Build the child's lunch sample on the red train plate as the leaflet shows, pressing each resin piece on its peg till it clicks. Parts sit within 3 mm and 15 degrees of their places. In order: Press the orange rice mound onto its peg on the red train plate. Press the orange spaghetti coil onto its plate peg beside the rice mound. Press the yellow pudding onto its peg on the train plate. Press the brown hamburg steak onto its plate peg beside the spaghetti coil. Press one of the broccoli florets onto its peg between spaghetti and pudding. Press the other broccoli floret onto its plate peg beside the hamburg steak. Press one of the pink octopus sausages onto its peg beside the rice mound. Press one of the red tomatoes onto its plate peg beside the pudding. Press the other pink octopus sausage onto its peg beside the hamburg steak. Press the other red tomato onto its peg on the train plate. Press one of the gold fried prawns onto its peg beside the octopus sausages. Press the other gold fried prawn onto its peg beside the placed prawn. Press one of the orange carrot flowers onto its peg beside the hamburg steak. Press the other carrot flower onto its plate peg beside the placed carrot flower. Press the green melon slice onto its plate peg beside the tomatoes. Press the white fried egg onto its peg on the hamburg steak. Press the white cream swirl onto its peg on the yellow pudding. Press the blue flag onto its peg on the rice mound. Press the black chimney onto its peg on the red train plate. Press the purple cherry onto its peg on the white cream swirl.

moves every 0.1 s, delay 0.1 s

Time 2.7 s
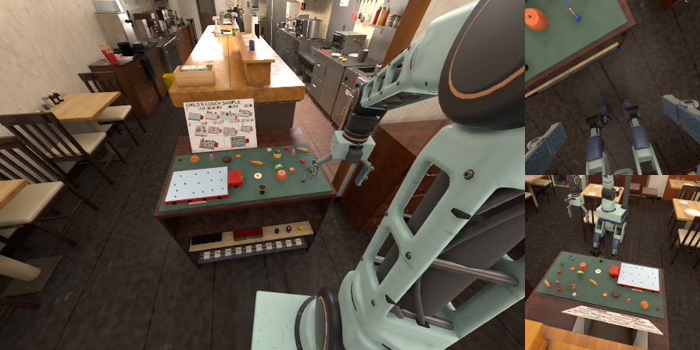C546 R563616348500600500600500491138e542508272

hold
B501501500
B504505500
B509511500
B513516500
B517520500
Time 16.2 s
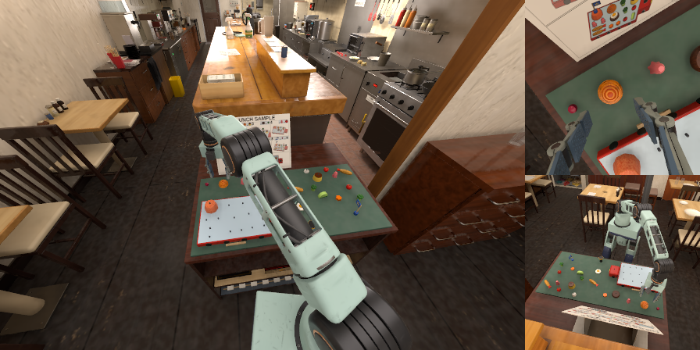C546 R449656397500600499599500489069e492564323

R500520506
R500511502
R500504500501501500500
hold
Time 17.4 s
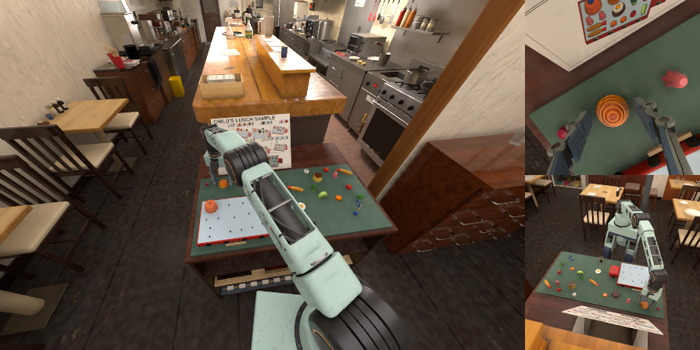C546 R449671400500600500599500488069e491576327

R500502500
hold
hold
R500500500500500500460
R500500500500500500460
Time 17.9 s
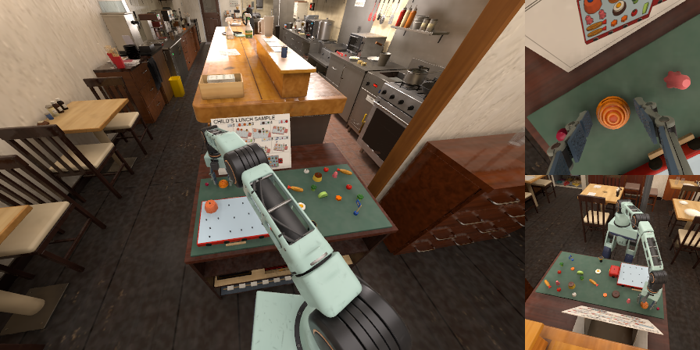C546 R449672400500600500599500488069e491577327

R500500500500500500460
R500500500500500500460
R500500500500500500460
R500500500500500500490
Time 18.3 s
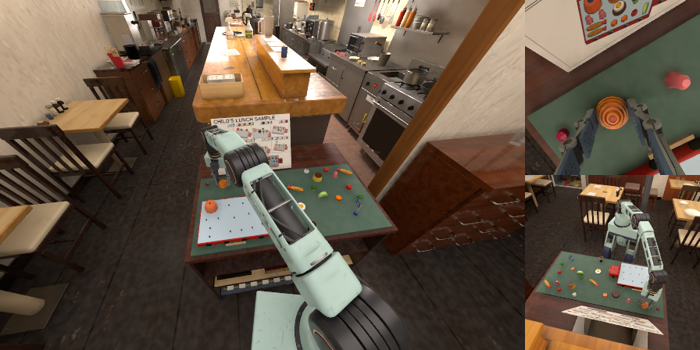C546 R449672400500600500599500488047e491577327

R500499500500500500490
R500492499500500500490
R501484497500501500500
R504475489500503500500
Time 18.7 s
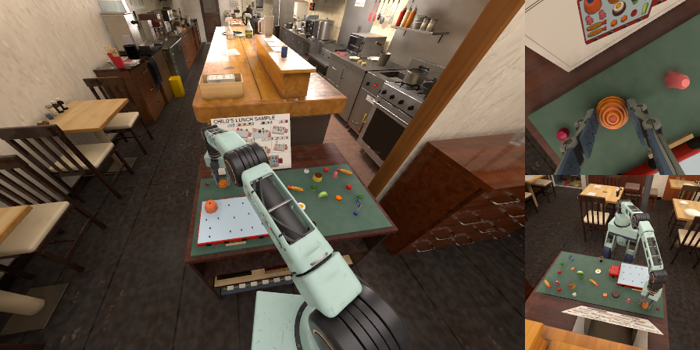C546 R449671400500600500599500488047e492576326

R507470480499504500500
R511473468500505500500
R515483457500505500500
R516492451499505500500
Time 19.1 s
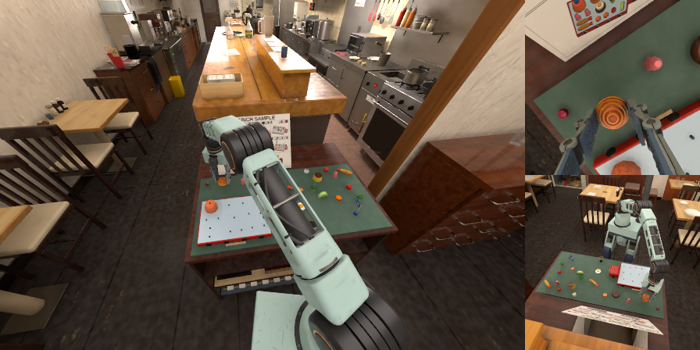C546 R452660391500600501598500483047e493557320

R517498449498506499500
R517504453498505499500
R514507460499504499500
R510509473499503499500e498489487
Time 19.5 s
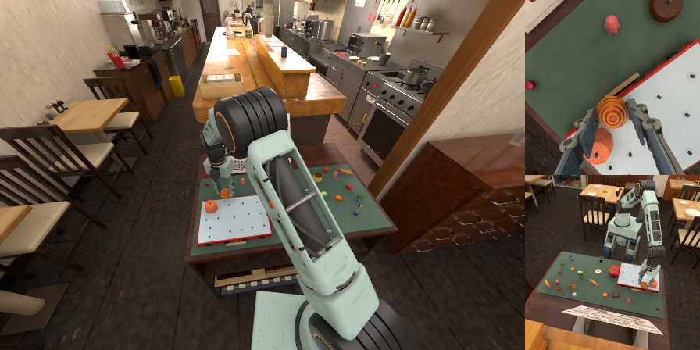C546 R459658371499600501597501475047e497538308

R505509485499502499500
R502506495
hold
hold
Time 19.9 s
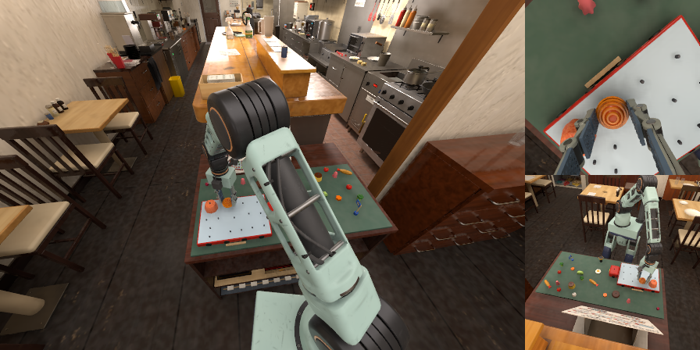C546 R462662363500600500596500472047e496535304

hold
R500503501
R500506501
R500507501
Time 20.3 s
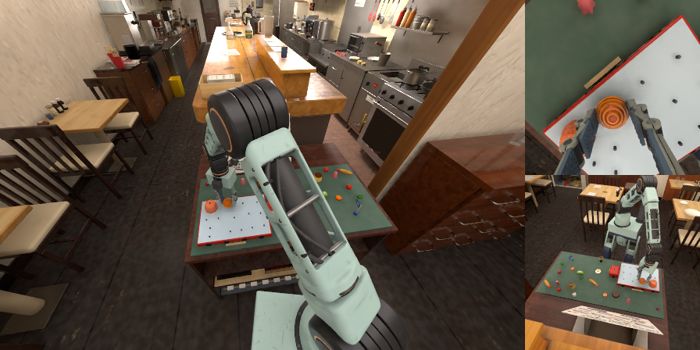C546 R462662363501600500596499472047e496536305

R500508500
R500509500
R500509500
R500509500
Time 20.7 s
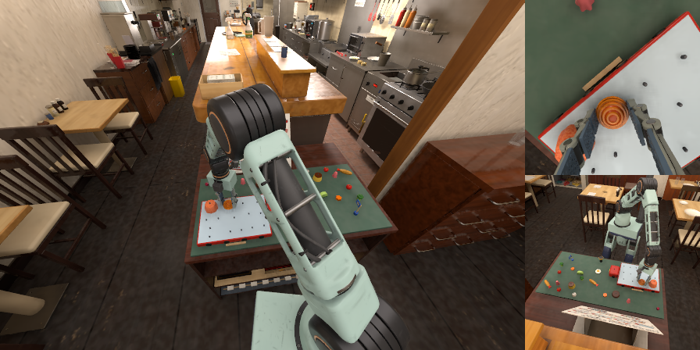C546 R462666363500600500596499472047e495538306

R500513500
R500515500
R499514500
R499510500
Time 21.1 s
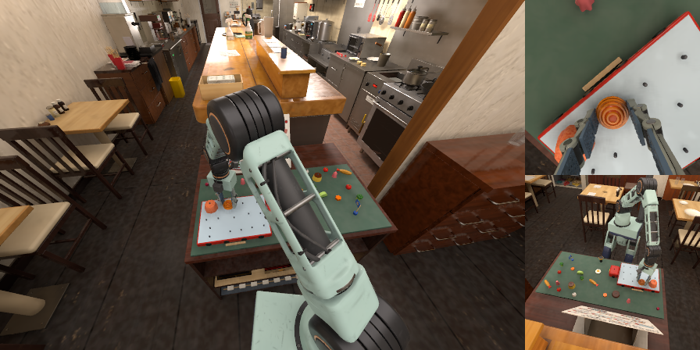C546 R462666364500600500596500472047e494538308

R499504500
R499501500
R499497500
hold
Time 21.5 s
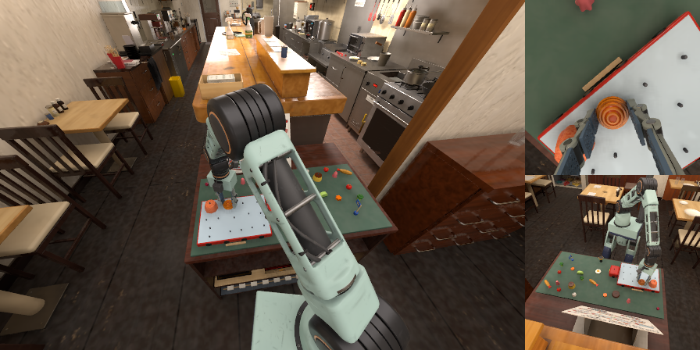C546 R462666363500600500596500472047e495537306

hold
R499497500500500501510
R499497500500500501509
hold
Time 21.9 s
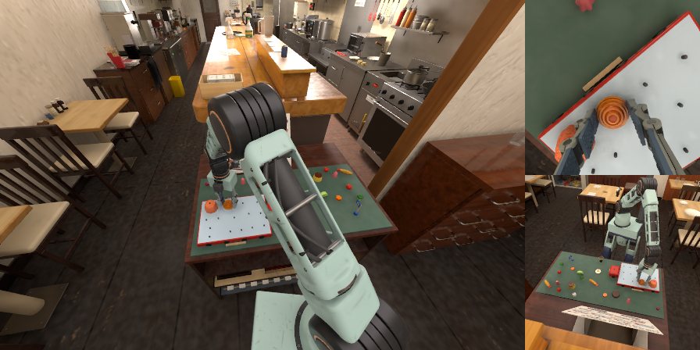C546 R462665363500600500596501472051e495537306

hold
R501500500
R501493500
R501485500
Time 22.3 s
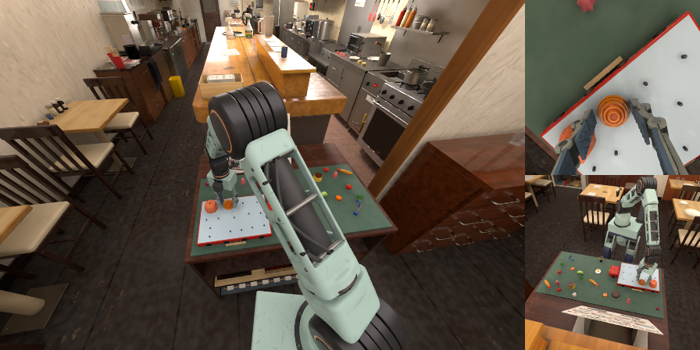C546 R462665363500600500596500472056e496537306

R502478500
R504476502500499500510
R517480507500498499500
R531485513500497499500
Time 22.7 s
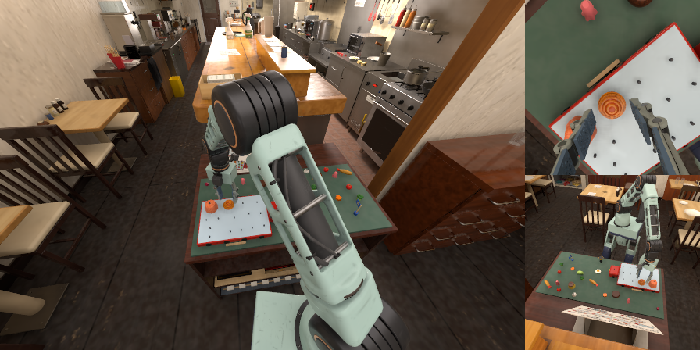C546 R464655364499600500596501473062e498533303

R542490518499496500500
R546493520499495500500
R549496521500495500500
R549498520500495500500
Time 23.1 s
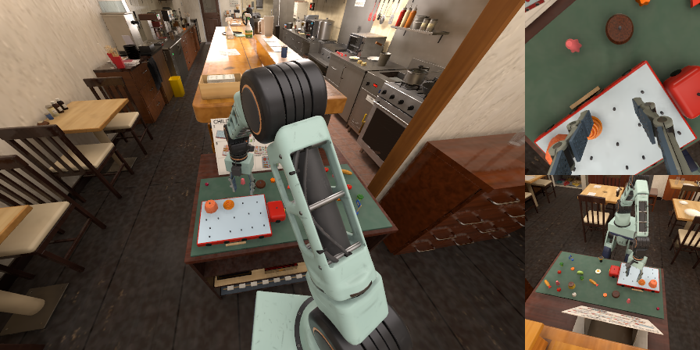C546 R482651372500600500598500479066e507530305

R548499520500495500500
R549499521500494500500
R549500521500494499500
R549500521500495499500
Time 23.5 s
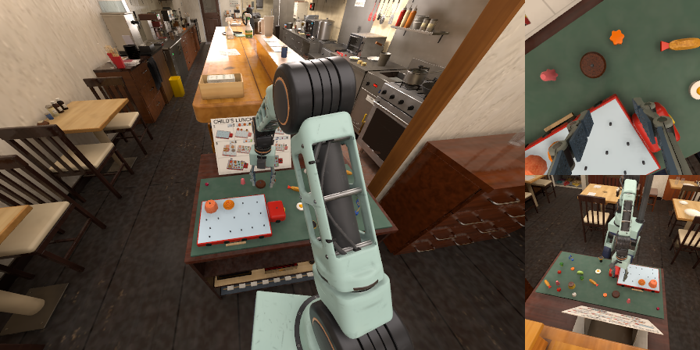C546 R504650381499600500599501488066e518530310

R548500520500495500500
R549500520500495500500
R549500521501495500500
R549501521500495500500
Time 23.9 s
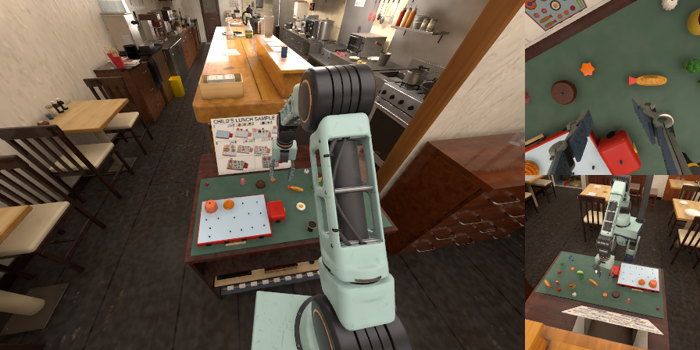C546 R525650390500600500600500496066e528533315

R549501521500495499500
R548501521500495499500
R548502520501495500500
R548504520501495500500
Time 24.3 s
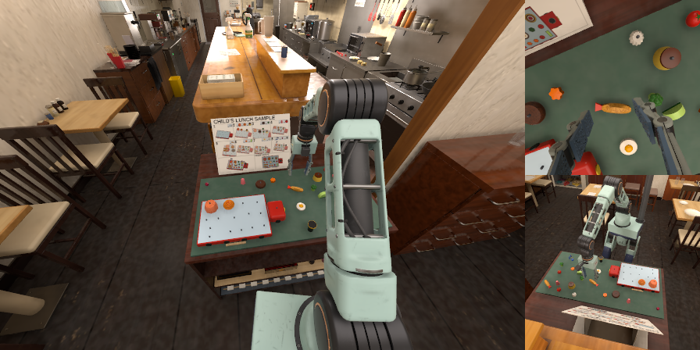C546 R547651399500600499600500503066e539539321

R548507520501495500500
R547510521500495499500
R542514518500496499500
R533518514501496500500
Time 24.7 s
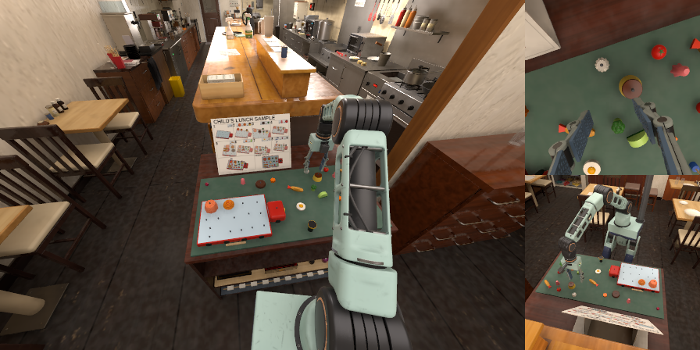C546 R567654408500600499599500511066e550549327

R521517509
R509513504501499499500
R501507502
hold
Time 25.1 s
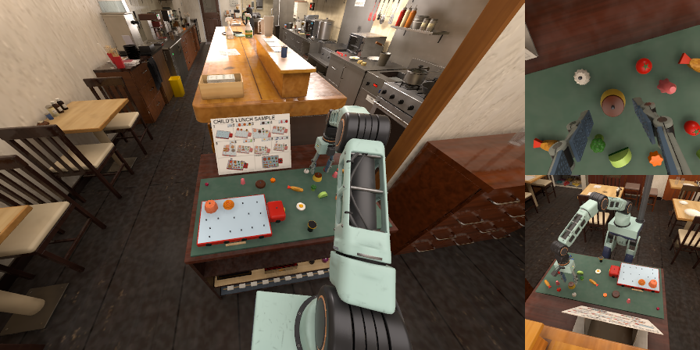C546 R575661411500600500599500515066e556559331

hold
hold
R500511500
R500522500
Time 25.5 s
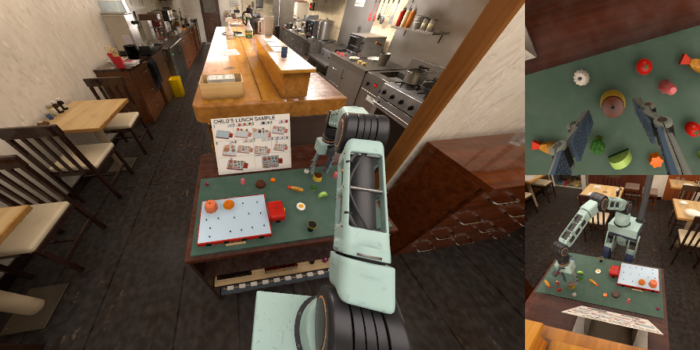C546 R575661411500600500599500514066e556559331

R500524500
R500519500
R500512500
R500506500
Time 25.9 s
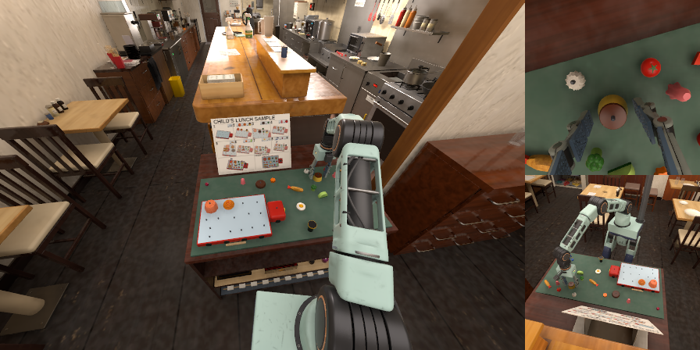C546 R575671411500600500599500514066e556564333

R500502500
hold
R500500500500500500460
R500500500500500500460
R500500500500500500460
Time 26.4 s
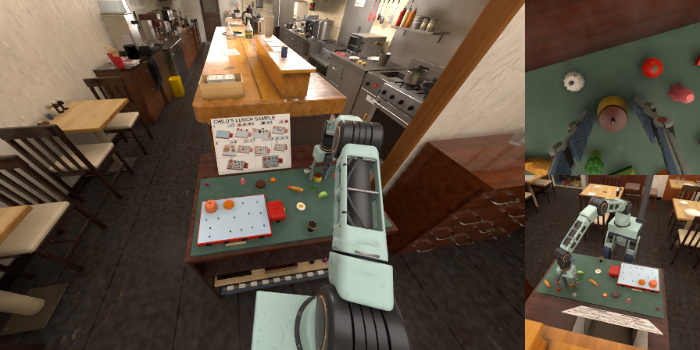C546 R575672411500600500599500514065e556564333

R500500500500500500460
R500500500500500500460
R500500500500500500490
R500499500500500500490
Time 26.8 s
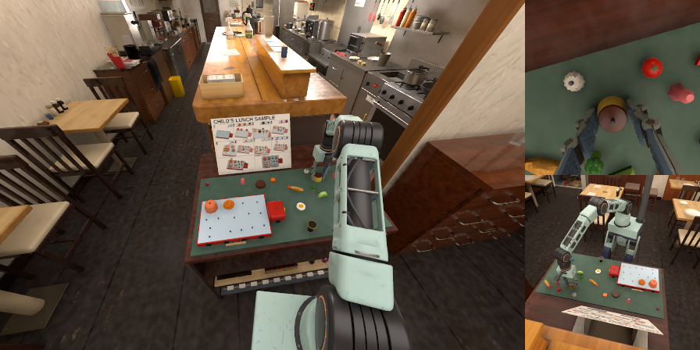C546 R575672411500600500599500514045e556564333

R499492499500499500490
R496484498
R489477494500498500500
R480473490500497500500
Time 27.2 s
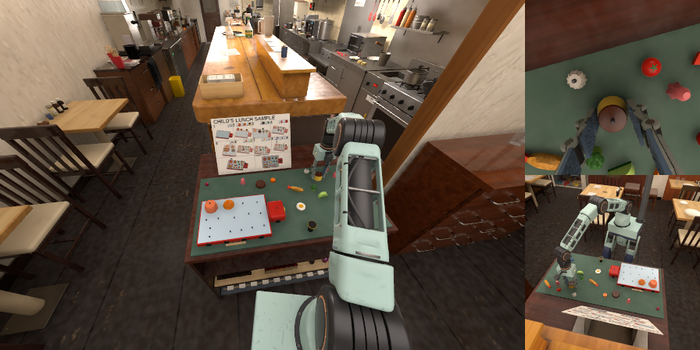C546 R574668410500600500599500515045e556562332

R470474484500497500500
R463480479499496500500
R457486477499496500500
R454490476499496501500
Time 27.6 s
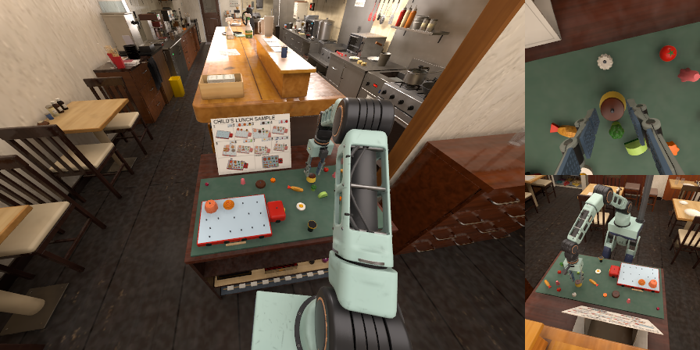C546 R562658404500600501598499520046e549547326

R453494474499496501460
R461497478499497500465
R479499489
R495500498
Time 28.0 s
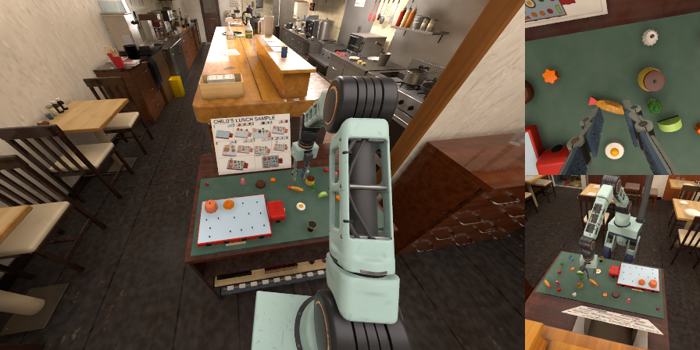C546 R543655394500600501597500526028e540537320

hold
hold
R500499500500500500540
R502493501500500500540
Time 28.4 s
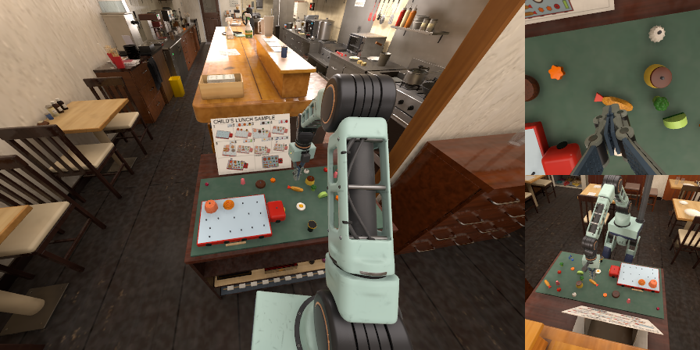C546 R542655393500600500597500526000e540537319

R507487503500500500540
R519486510500500500540
R532489517500499500540
R539498520500499500536
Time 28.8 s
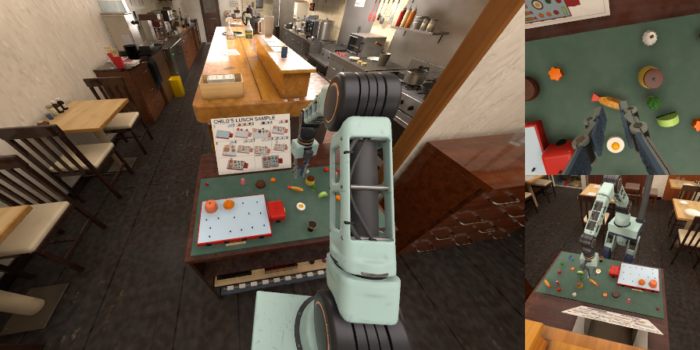C546 R546650395500600500597499526030e542536319

R539508520
R529520515500499500500
R519527510
R509524505
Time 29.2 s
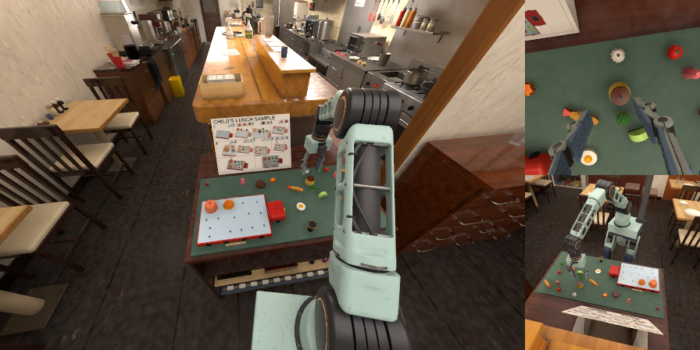C546 R561653403500600500596500527066e549545325

R503516502
R500508500
hold
hold
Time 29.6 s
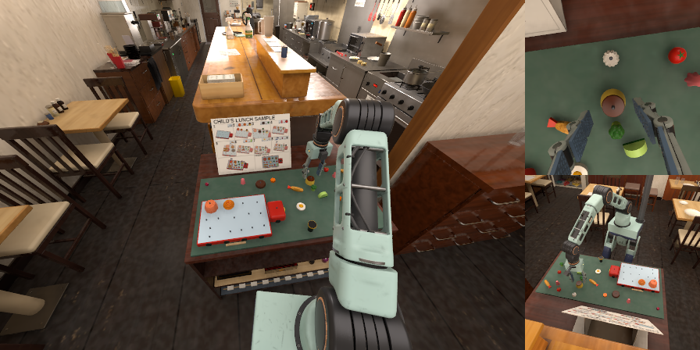C546 R564661404500600500596500527066e551550328

hold
R500511502
R501522502
R501524501
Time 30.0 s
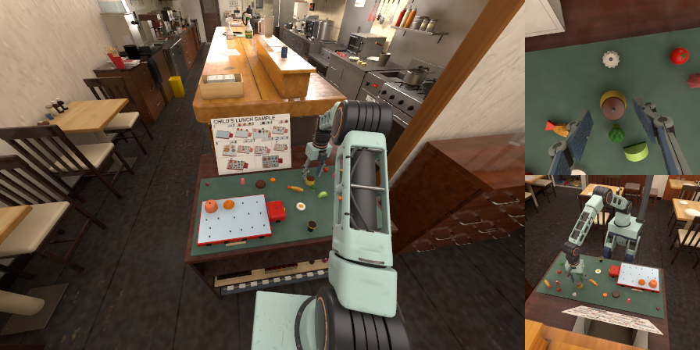C546 R564664405500600500596500527066e551551328

R501518501
R500511500
R500506500
hold
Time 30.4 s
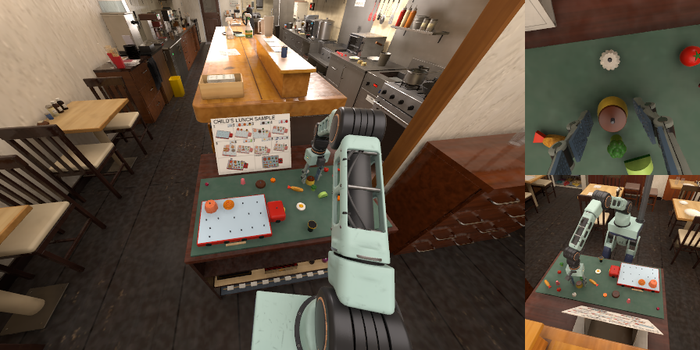C546 R564671405500600500596500527066e551555330

R500501500
R500500500500500500460
R500500500500500500460
R500500500500500500460
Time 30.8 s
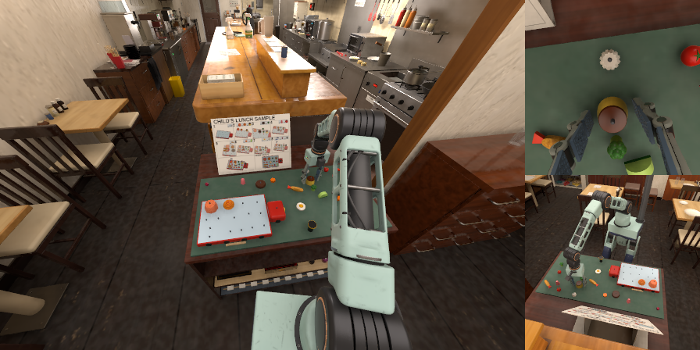C546 R564671405500600500596500527061e551556331

R500500500500500500460
R500500500500500500490
R500500500500500500490
R500499500500500500490
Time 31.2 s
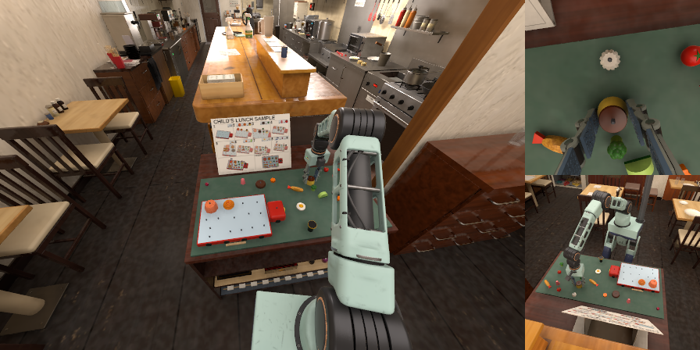C546 R564671405500600500596500527045e551556331

R500493500
R500485500
R499477499
R496472498
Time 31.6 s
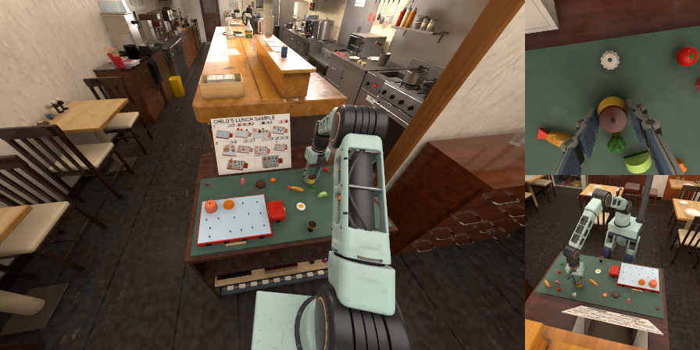C546 R564667405500600500596500527045e551554330

R486474493500499500500
R475479486499498500500
R464486480499498500500
R458491478500498500500
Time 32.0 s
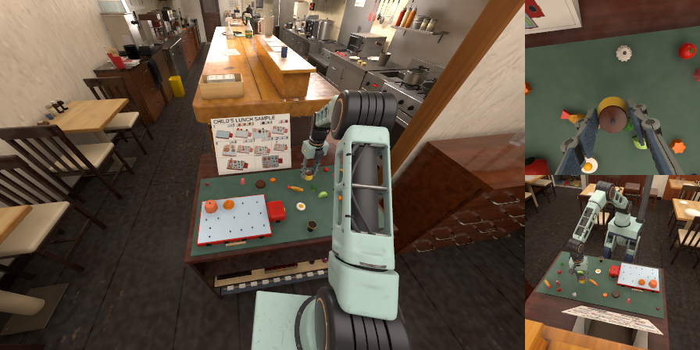C546 R556657400500600500596499529045e548545325

R455494476500497500500
R455496475499497501500
R455498475499498501500
R455499476499498500500
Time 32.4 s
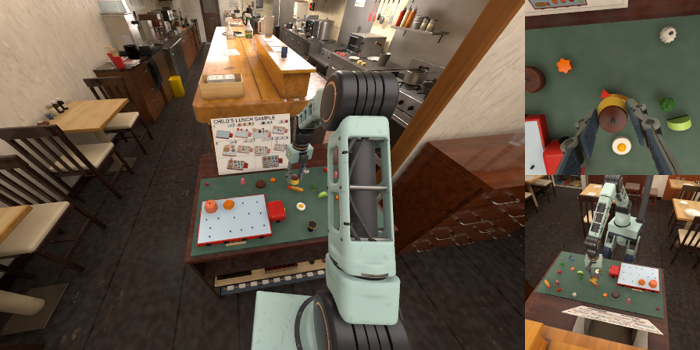C546 R536655390500600501595500533045e539535318

R455500476499498500500
R455501475500498500500
R455501475500497500500
R455501476
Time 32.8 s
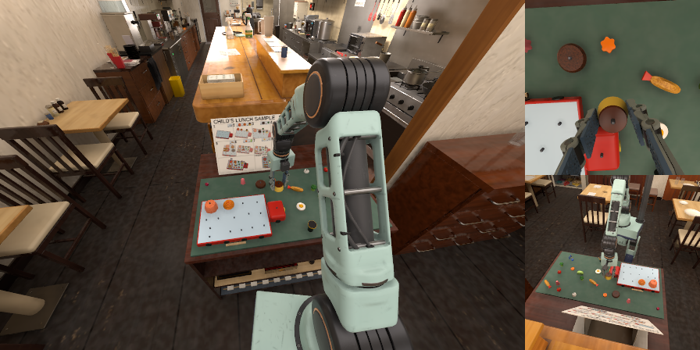C546 R516655379500600501593499536045e530530312

R457503477499498501500
R460505478499497501500
R468507483
R478509488500499500500
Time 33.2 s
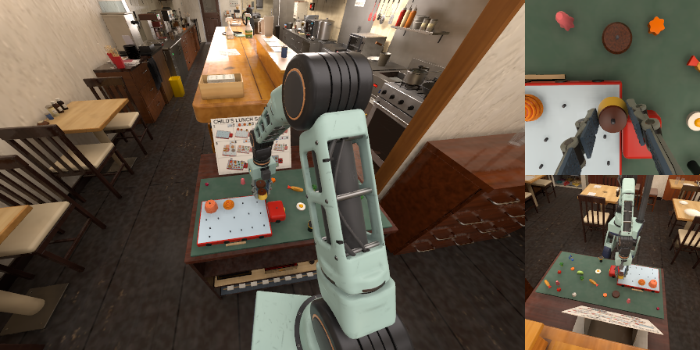C546 R498657369500600500592500539045e522527308

R489511494
R497510498
R501506500
hold
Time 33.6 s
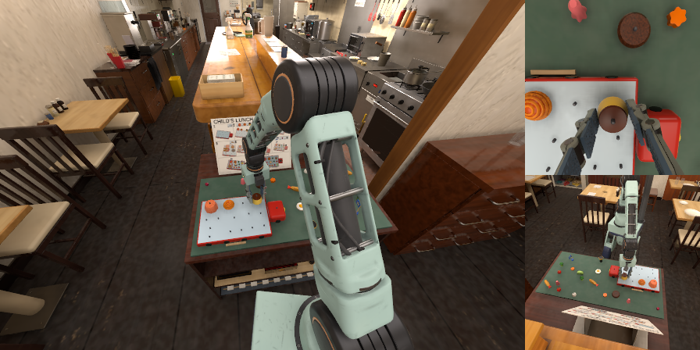C546 R494661367500600500592500540045e518529309

R500500500
hold
R500501500
R500504501
R500507503
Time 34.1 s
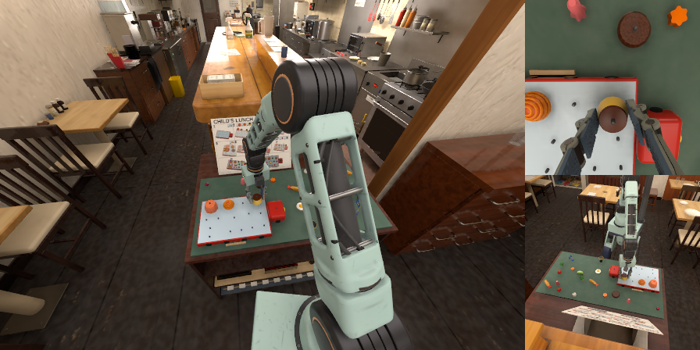C546 R494662367500600500592500540045e518529309

R501508503
R501508501
R500508500
R500509500
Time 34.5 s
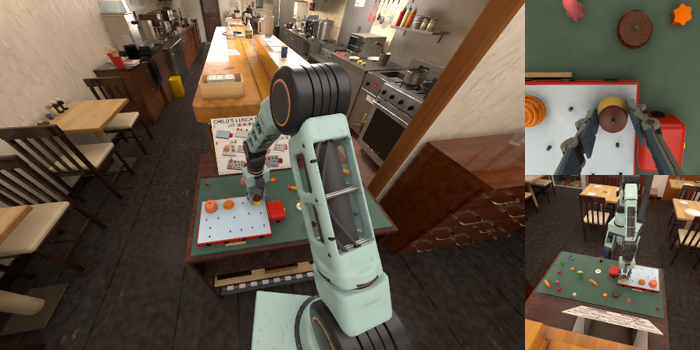C546 R494665368500600500592500540045e517531311

R500511500
R500514500
R500515500
hold
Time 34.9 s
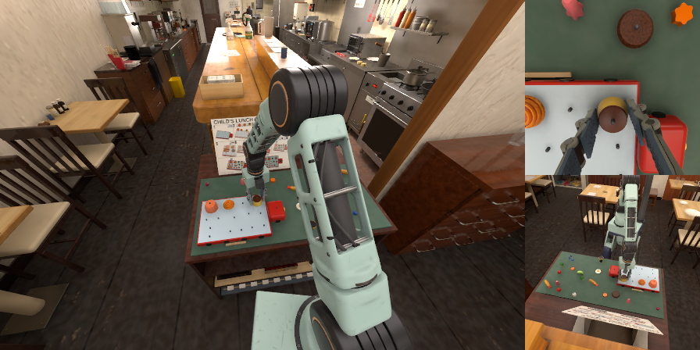C546 R494666368500600500592500540045e517532313

R500511500
R500506500
R500502500
R500499500
